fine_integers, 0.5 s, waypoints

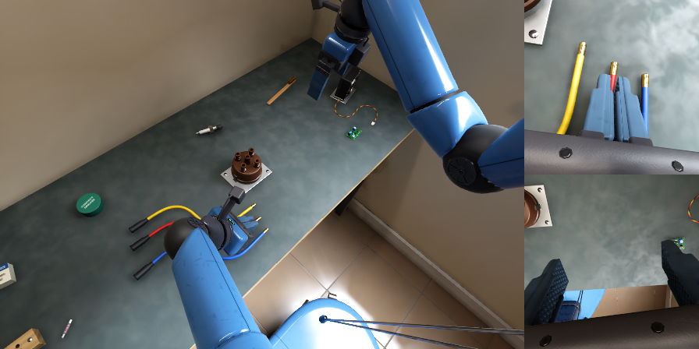R 526 -334 248, 13 -3 -99, 12 -99 4, 94. L 457 -45 18, -2 -67 -74, -100 2 0, 6. Camera 267 164 676, 35 -42 -84, -69 -72 7
52617,-33407,24779,30962,1865,1963,9400,45652,-4496,1832,17642,-18096,6866,584

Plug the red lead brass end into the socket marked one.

52742,-33405,24733,30966,1872,1950,9400,49084,-6844,12536,17797,-23665,1994,0
